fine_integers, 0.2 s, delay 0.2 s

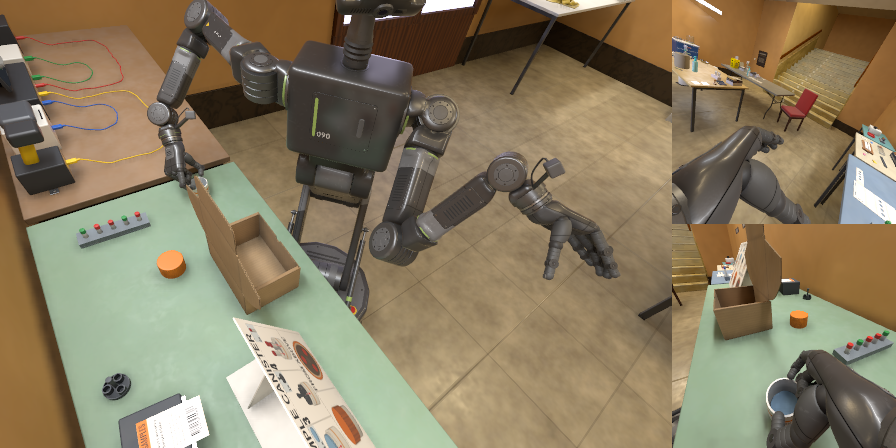R 90 -413 846, -5 57 -82, 100 9 0, 32, tips 16 15 108, 16 79 109, 6 45 63, -10 42 56, -22 42 51. L 388 498 1185, 82 27 -51, 25 -96 -12, 96, tips 15 12 123, 21 -106 124, 4 -106 125, -13 -107 122, -28 -104 102. Base. Camera 817 65 1648, -66 -2 -76, -20 97 14
9021,-41298,84553,-17809,-19407,-5632,3162,1598,1537,10796,1571,7922,10856,611,4476,6297,-967,4205,5611,-2173,4172,5083,38803,49798,118532,-25427,-2347,-14121,9600,1502,1196,12309,2112,-10565,12424,395,-10618,12530,-1256,-10691,12154,-2815,-10437,10222,0,0,0

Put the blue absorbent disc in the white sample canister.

8988,-41307,85579,-17807,-19408,-5636,3433,1501,1287,11029,1478,8115,11110,611,4337,7009,-966,4102,6224,-2085,3974,5625,38805,49797,118532,-25430,-2346,-14116,9600,1500,1194,12310,2112,-10562,12425,395,-10616,12531,-1258,-10692,12153,-2816,-10435,10223,2,6,1
